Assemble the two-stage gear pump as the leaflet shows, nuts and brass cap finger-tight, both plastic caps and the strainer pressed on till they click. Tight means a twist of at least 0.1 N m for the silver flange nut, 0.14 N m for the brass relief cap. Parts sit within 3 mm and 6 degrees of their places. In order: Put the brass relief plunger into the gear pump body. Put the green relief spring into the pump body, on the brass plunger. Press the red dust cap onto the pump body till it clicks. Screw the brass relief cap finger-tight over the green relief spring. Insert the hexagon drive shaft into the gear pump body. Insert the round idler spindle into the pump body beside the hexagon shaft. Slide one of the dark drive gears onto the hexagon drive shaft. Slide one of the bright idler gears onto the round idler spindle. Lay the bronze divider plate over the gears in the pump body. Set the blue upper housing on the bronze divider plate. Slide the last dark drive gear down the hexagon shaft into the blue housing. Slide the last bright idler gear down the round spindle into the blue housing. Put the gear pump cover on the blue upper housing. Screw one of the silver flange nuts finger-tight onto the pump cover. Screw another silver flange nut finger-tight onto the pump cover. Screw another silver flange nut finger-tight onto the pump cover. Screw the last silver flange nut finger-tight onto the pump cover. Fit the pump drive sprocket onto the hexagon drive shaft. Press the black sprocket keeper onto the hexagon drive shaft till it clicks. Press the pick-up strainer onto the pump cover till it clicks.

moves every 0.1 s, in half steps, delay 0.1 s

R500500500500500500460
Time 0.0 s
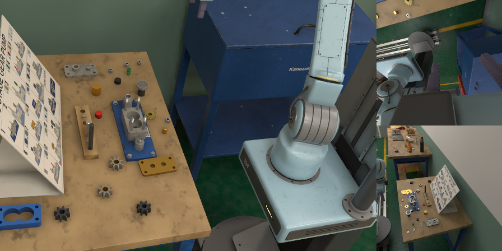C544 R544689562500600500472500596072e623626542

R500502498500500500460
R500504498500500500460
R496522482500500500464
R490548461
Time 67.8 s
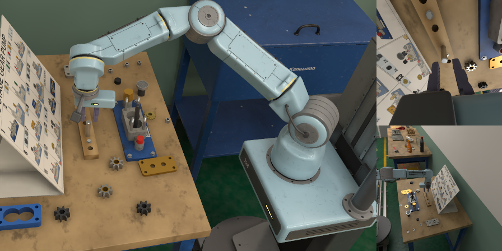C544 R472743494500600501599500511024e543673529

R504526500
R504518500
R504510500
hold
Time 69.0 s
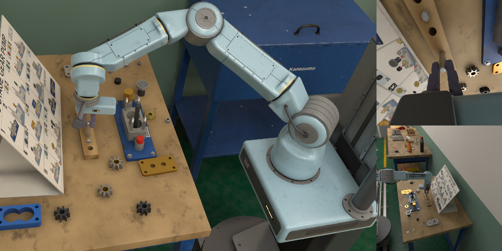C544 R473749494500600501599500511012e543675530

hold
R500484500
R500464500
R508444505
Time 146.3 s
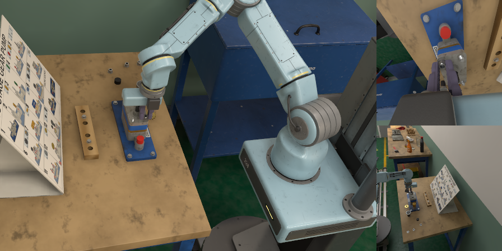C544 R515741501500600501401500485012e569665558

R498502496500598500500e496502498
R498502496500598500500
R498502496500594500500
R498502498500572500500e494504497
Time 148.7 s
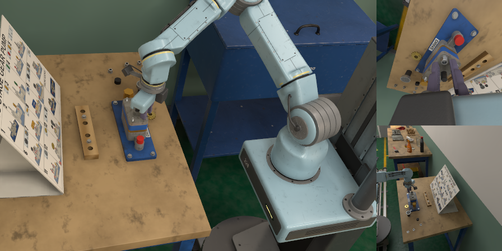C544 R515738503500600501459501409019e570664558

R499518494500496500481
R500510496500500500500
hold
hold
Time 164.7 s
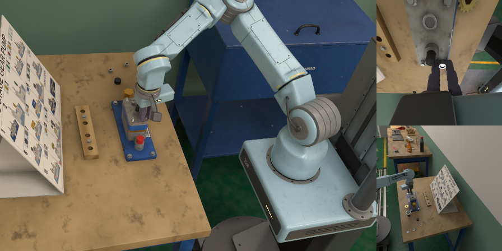C544 R513741500500600500590500544012e565673560

R500502502500548500500
R500502502500524500500
hold
hold
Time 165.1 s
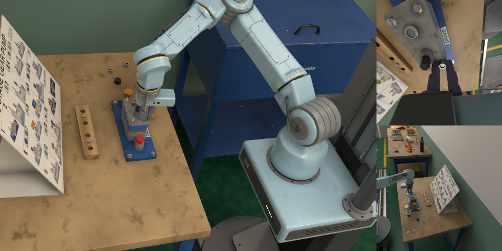C544 R512741501500600500599500515012e565675561

R500502500500500500510
R500502500500500500504
hold
R500490500
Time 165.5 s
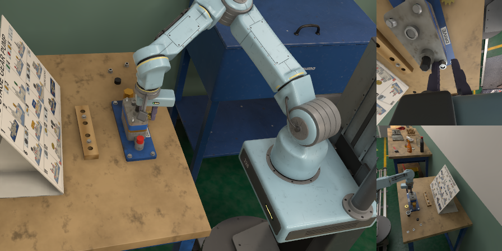C544 R512742501500600500599500515019e565675561

R498480500500498500500
R496482498500482500500
R496492496500458500500
R499498494500432500500e501476486
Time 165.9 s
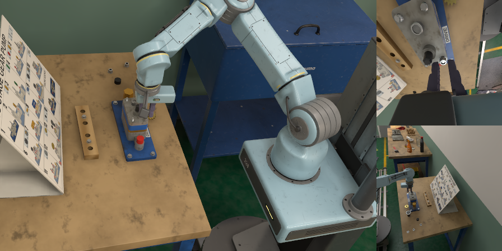C544 R512739501500600500597500524016e566673560

R503500492500410500503
R507500493500400500500
R506500497500398500500
R506500497500400500500
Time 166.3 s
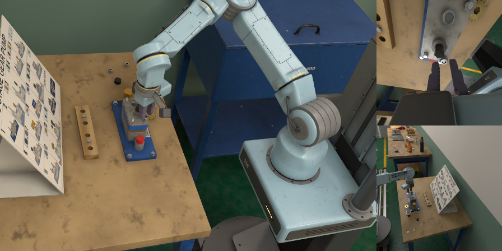C544 R513738499501600500561500579019e566669558

R508500497500400498500
R508500499500400500500e502498500
R508500501500400500500e504500504
R508500503500400500500e504498502
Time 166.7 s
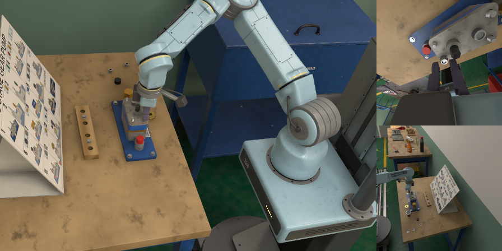C544 R514739499501600500491500600019e566667557

R508500503500402500500e506496503
R508500505500402500500e508496503
R505500507500402500500e508496503
R503500506500400502500
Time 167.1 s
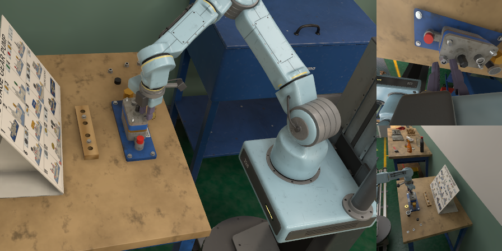C544 R516739500501600501426500568019e568667558

R503500506500400502500
R501500508500404500500
R499500508500406500500e503502506
R499500508500406500500e503504506
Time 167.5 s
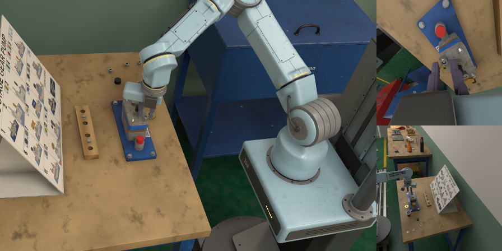C544 R516738501500600501400500500019e569665558

R499500508500404500500e504502504
R497500508500404500500
R493500507500404500500
R493500505500410500500
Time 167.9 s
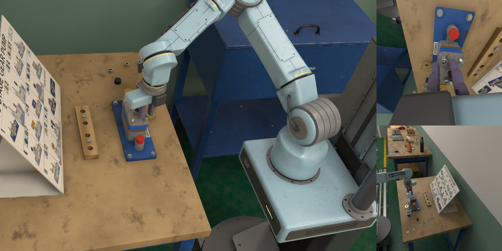C544 R516738503500600501424501435019e570666559

R496500502500428500500
R496502502500450500500
R496512498500474500500e492514503
R497520494498492500481
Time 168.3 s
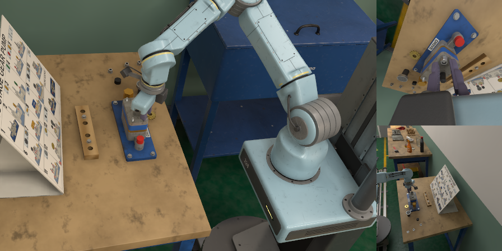C544 R515739503499600501463501407019e570665559

R498516496
hold
hold
hold
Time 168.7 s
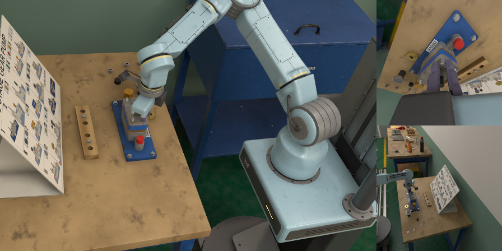C544 R514741503499600500464500407012e569668560

hold
R502502500500508500500
R502504498500538500500
R504504498500568498500
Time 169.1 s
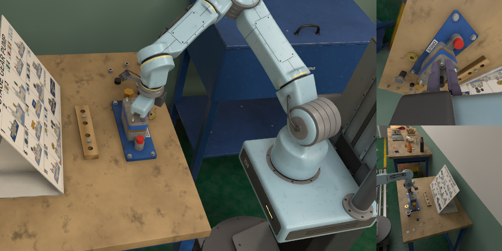C544 R514741502499600500459500409012e569668560

R504504496500588498500
R504504496500596500500e498506500
R502504496500598500500
R503504494500600500500
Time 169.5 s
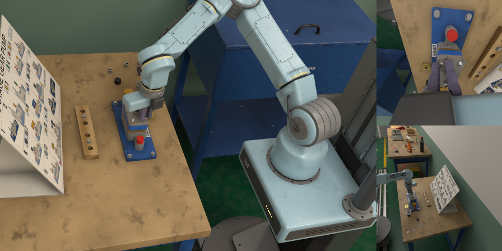C544 R515741502500600500412500452012e569668559

R501504494500600500500e494506499
R501504494500600498500
R499504494500600498500e492508499
R499504494500600498500
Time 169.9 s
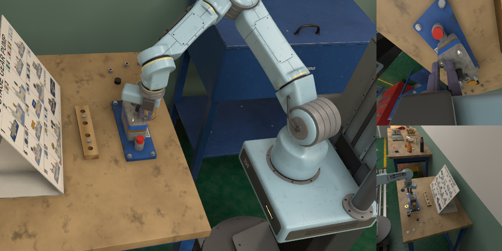C544 R515741501500600501403500523012e568668559

R496504496500600500500e492510499
R496504496500600500500
R496504496500598500500
R494504497500600500500e494510501
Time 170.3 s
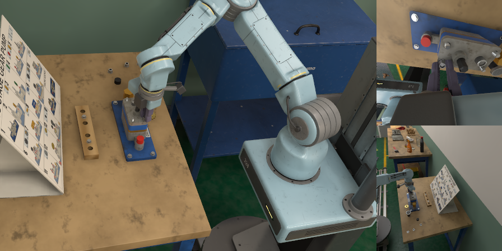C544 R515741500501600501443500583012e567670559

R494504497500602500500
R494504499500604500500
R494504501500604500500e496514504
R494504501498604500500
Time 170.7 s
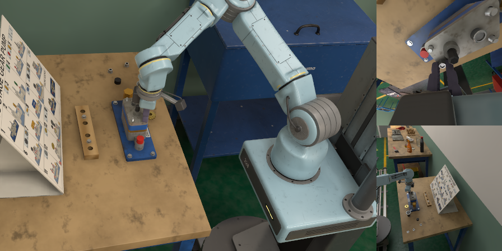C544 R514741500501600501515499599012e566671559

R494504503498604500500
R496504504500604500500e497512506
R495504506500604500500
R497504506498604500500
